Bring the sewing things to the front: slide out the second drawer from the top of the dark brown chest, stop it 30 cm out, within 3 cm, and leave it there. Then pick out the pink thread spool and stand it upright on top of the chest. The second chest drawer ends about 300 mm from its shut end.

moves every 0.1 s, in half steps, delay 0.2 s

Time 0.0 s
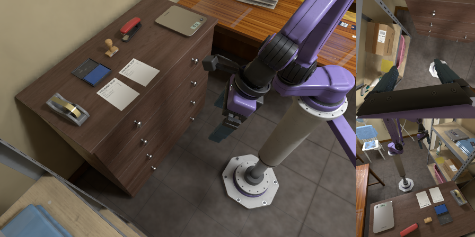C558 R522621321467594498522510597094e586545367

hold
R495508504504498500500
R490522510512496500500
R483540518520494498500
R476554525526490494500
R471562530531486495500
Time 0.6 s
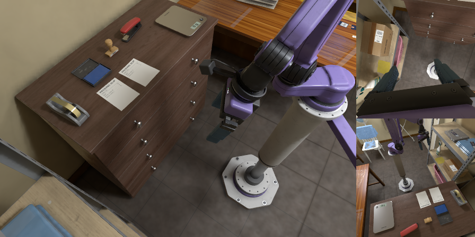C558 R519626323467594505519502598094e582544363

R468566532534486494500
R468570532532484493500
R466570531530482492500
R466572531530482492500
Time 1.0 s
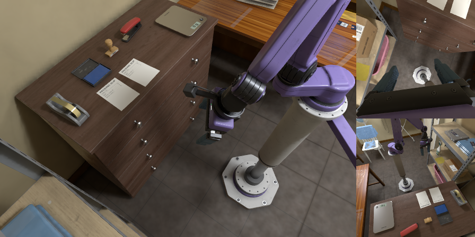C558 R512641330470592524508477597094e568546351

R464576530528480491500
R462580534527478490500
R459584534525478489500
R460586533522476490500
